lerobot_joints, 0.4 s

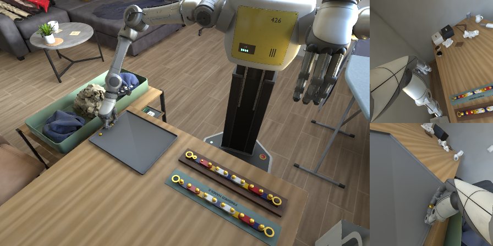R joints -13 80 -34 80 -54 8 134, 415 -628 9, 0 0 -100, 100 -3 0, 2, tips 18 39 122, 18 66 123, 7 47 70, -11 44 62. L joints 100 63 -58 123 83 -96 81, 580 127 582, 0 0 -100, -100 0 0, 104, tips 9 10 133, 25 -112 135, 6 -113 135, -11 -113 131. Torso joints 775. Base. Camera 1056 45 863, -66 -27 -71, -37 93 -1
{"right_j1.pos": -12.6, "right_j2.pos": 80.1, "right_j3.pos": -34.3, "right_j4.pos": 80.4, "right_j5.pos": -53.6, "right_j6.pos": 7.6, "right_j7.pos": 133.8, "right_grip.pos": 1, "right_thumb_x.pos": 17.8, "right_thumb_y.pos": 38.8, "right_thumb_z.pos": 121.8, "right_index_x.pos": 18.5, "right_index_y.pos": 66.3, "right_index_z.pos": 122.7, "right_middle_x.pos": 7.2, "right_middle_y.pos": 46.8, "right_middle_z.pos": 70.4, "right_ring_x.pos": -10.6, "right_ring_y.pos": 44.5, "right_ring_z.pos": 62.1, "left_j1.pos": 99.8, "left_j2.pos": 62.7, "left_j3.pos": -58.2, "left_j4.pos": 122.7, "left_j5.pos": 83.2, "left_j6.pos": -96.2, "left_j7.pos": 81.3, "left_grip.pos": 100, "left_thumb_x.pos": 8.8, "left_thumb_y.pos": 10.0, "left_thumb_z.pos": 133.1, "left_index_x.pos": 24.9, "left_index_y.pos": -112.4, "left_index_z.pos": 134.9, "left_middle_x.pos": 6.5, "left_middle_y.pos": -112.6, "left_middle_z.pos": 135.3, "left_ring_x.pos": -11.3, "left_ring_y.pos": -113.2, "left_ring_z.pos": 131.3, "t1.pos": 774.8, "forward.pos": 0.0, "left.pos": 0.0, "turn_left.pos": 0.0}

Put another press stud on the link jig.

{"right_j1.pos": -13.2, "right_j2.pos": 82.3, "right_j3.pos": -34.3, "right_j4.pos": 82.2, "right_j5.pos": -53.0, "right_j6.pos": 7.0, "right_j7.pos": 134.9, "right_grip.pos": 0, "right_thumb_x.pos": 17.8, "right_thumb_y.pos": 44.8, "right_thumb_z.pos": 119.9, "right_index_x.pos": 19.4, "right_index_y.pos": 61.0, "right_index_z.pos": 120.8, "right_middle_x.pos": 7.2, "right_middle_y.pos": 47.8, "right_middle_z.pos": 68.0, "right_ring_x.pos": -10.5, "right_ring_y.pos": 44.7, "right_ring_z.pos": 61.6, "left_j1.pos": 99.8, "left_j2.pos": 62.8, "left_j3.pos": -58.2, "left_j4.pos": 122.7, "left_j5.pos": 83.2, "left_j6.pos": -96.2, "left_j7.pos": 81.3, "left_grip.pos": 100, "left_thumb_x.pos": 8.8, "left_thumb_y.pos": 10.0, "left_thumb_z.pos": 133.1, "left_index_x.pos": 24.9, "left_index_y.pos": -112.4, "left_index_z.pos": 134.9, "left_middle_x.pos": 6.5, "left_middle_y.pos": -112.6, "left_middle_z.pos": 135.3, "left_ring_x.pos": -11.3, "left_ring_y.pos": -113.2, "left_ring_z.pos": 131.3, "t1.pos": 774.8, "forward.pos": 0.0, "left.pos": 0.0, "turn_left.pos": 0.0}
